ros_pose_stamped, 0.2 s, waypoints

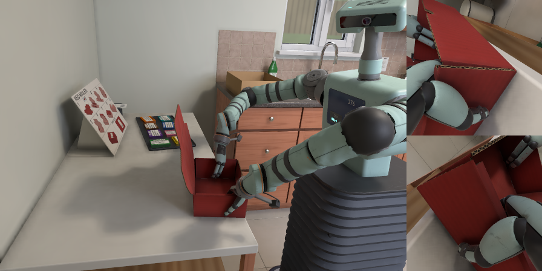R 507 -131 826, 27 -21 -94, 15 97 -17, 19, tips 13 28 103, 17 60 105, 4 60 105. L 520 108 820, 45 1 -89, 7 100 5, 4, tips 11 -30 103, 16 -46 103, 4 -48 104. Base. Camera 748 828 1359, -18 -91 -36, -98 18 5
right_pose: {position: {x: 0.5071, y: -0.1308, z: 0.8261}, orientation: {x: 0.064, y: 0.983, z: -0.096, w: 0.141}}
right_gripper: {position: 0.0188}
right_thumb: {thumb_x: 0.0134, thumb_y: 0.0283, thumb_z: 0.1029}
right_index: {index_x: 0.0175, index_y: 0.0596, index_z: 0.1052}
right_middle: {middle_x: 0.0037, middle_y: 0.0599, middle_z: 0.1046}
left_pose: {position: {x: 0.5198, y: 0.1078, z: 0.8201}, orientation: {x: 0.038, y: 0.973, z: 0.015, w: 0.229}}
left_gripper: {position: 0.0040}
left_thumb: {thumb_x: 0.0111, thumb_y: -0.0304, thumb_z: 0.1034}
left_index: {index_x: 0.0164, index_y: -0.0463, index_z: 0.1031}
left_middle: {middle_x: 0.0036, middle_y: -0.0477, middle_z: 0.1038}
base: {forward: 0.0000, left: 0.0000, turn_left: 0.000}

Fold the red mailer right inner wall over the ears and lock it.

right_pose: {position: {x: 0.5073, y: -0.1301, z: 0.8254}, orientation: {x: 0.064, y: 0.983, z: -0.099, w: 0.139}}
right_gripper: {position: 0.0226}
right_thumb: {thumb_x: 0.0134, thumb_y: 0.0238, thumb_z: 0.1039}
right_index: {index_x: 0.0175, index_y: 0.0582, index_z: 0.1046}
right_middle: {middle_x: 0.0037, middle_y: 0.0617, middle_z: 0.1046}
left_pose: {position: {x: 0.5223, y: 0.1101, z: 0.8147}, orientation: {x: 0.038, y: 0.972, z: 0.016, w: 0.232}}
left_gripper: {position: 0.0000}
left_thumb: {thumb_x: 0.0149, thumb_y: -0.0520, thumb_z: 0.0942}
left_index: {index_x: 0.0166, index_y: -0.0358, index_z: 0.0987}
left_middle: {middle_x: 0.0035, middle_y: -0.0417, middle_z: 0.1007}
base: {forward: -0.0002, left: 0.0000, turn_left: 0.000}
